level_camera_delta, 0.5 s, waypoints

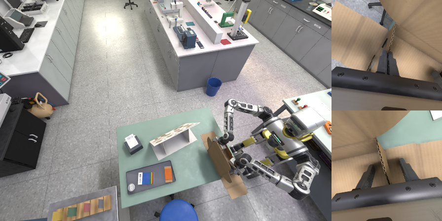R 394 1223 408, -42 90 -15, -32 1 95, 61. L 476 1182 213, -27 94 -20, -57 1 82, 2. Base. Camera 1241, -1 83 55, 100 1 0

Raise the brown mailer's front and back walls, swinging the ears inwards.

R502512501500500504500 L498497499500500501501
